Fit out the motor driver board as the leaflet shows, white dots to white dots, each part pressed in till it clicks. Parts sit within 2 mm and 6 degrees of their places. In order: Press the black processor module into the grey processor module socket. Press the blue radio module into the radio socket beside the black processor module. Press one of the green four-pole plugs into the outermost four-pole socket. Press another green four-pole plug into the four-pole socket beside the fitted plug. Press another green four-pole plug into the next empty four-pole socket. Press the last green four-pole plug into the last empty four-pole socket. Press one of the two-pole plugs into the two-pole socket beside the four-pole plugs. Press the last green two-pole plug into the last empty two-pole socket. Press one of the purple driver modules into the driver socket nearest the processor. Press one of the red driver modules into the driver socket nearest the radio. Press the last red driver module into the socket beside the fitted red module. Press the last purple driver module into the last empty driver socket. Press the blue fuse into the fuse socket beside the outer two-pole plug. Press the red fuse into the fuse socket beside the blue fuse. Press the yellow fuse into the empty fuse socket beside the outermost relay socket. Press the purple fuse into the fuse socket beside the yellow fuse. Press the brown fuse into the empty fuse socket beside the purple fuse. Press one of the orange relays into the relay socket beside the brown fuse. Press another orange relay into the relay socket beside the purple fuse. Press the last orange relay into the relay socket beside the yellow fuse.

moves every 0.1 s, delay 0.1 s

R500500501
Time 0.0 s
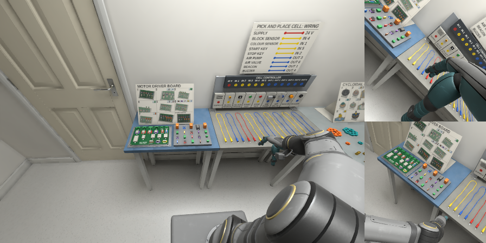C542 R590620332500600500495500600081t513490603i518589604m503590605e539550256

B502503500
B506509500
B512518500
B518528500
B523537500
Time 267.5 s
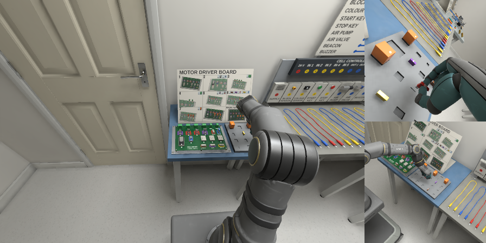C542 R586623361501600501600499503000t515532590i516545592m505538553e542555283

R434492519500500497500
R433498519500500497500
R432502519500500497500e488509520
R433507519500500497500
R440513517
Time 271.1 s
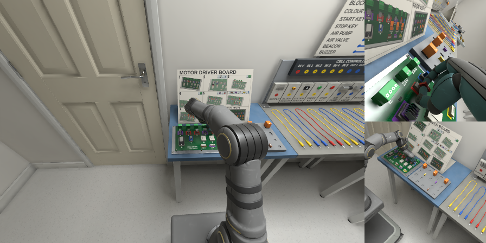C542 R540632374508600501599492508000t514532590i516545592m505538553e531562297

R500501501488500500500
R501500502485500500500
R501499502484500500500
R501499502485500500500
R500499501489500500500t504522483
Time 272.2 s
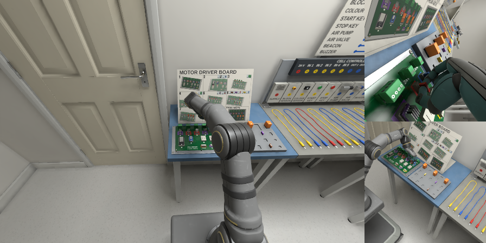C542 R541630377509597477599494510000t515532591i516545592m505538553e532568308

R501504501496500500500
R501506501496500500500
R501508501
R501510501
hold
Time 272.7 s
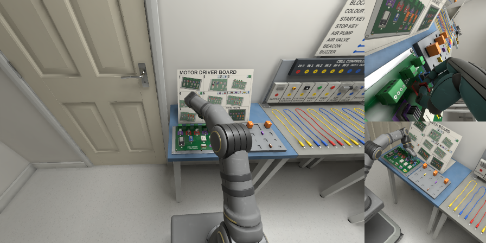C542 R540632373509596472599494510000t514532590i516545592m505538553e530571307

hold
R501505500
R501502500
R501501500
R501500500t503517488i504483487
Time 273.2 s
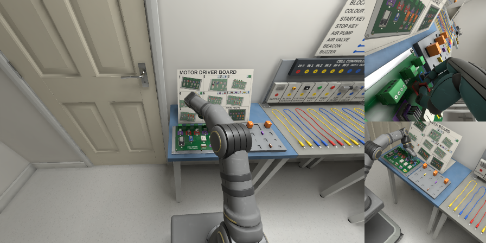C542 R540632373509596472599494510000t514532590i516545592m505538553e530571307

Rt501506497i501493497
Rt500499500i500501500
Rt500499500
Rt500498500i500503500
Rt500497500i500503500
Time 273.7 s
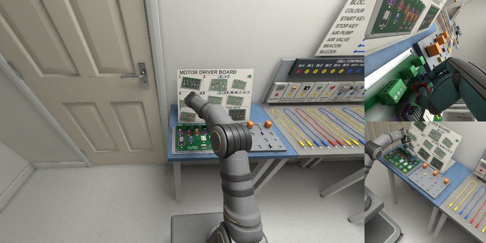C542 R542631377509596472599494510000t514531591i516545592m505538553e532570311

Rt500497500i500504500
hold
Rt500500499i499504501
Rt500501500i499504501
hold
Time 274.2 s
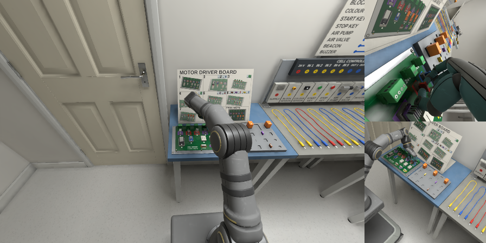C542 R541631377509596472599494510002t514528590i516548591m505538553e532570311

R501499500504500500500
R501498499508500500500i500503501
R501497499511500500500i500503501
R502497499511500501500
R501498499508500501500
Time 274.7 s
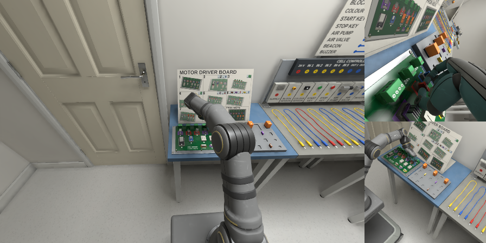C542 R541630377509598480599493510002t514529591i516550592m505538553e532568308

hold
R501500500
hold
Ri500501502
hold
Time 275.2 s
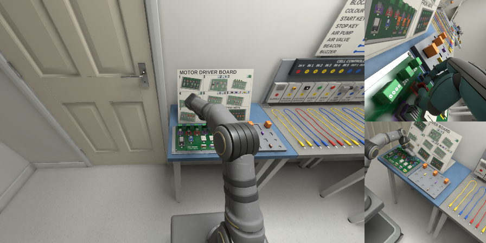C542 R541630377508599485599493510002t514529591i516550592m505538553e532565305

Ri499501501
hold
Rt500505500i500494499m500499510
hold
Ri501494499
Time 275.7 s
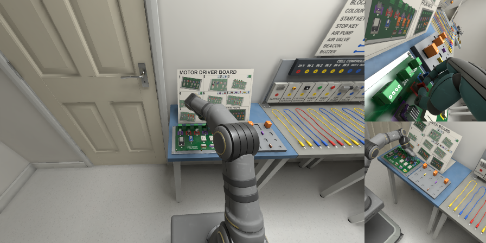C542 R542630377509599485599493510000t514531591i515546593m505536560e532565305

Rt501503498i501496497m500500502
Rt502512492i503488491m500500498
Rt503520485i504482484
Rt504522483i505481483m500500497
R501501500i505480483m500500497
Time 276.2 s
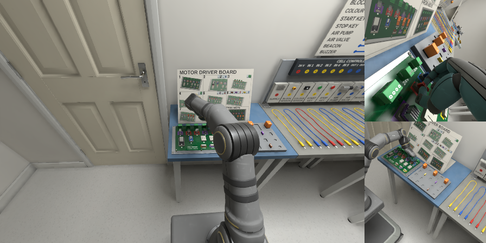C542 R541630377508599485599493510000t515532590i516545592m505536560e532565305

R501503500t504522483
R501505500m500500497
R501506500
R501508501
Ri505479483m500500498
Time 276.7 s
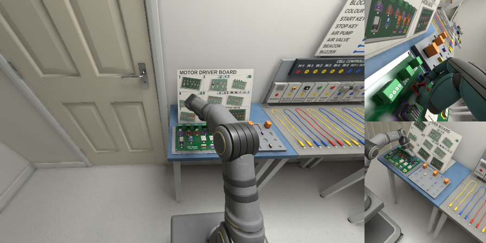C542 R540632373509599486599493509000t515533590i516545592m505536556e531566302

R501507501
hold
Rm500501498
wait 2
R501504500
R501502500t503518488i504483488
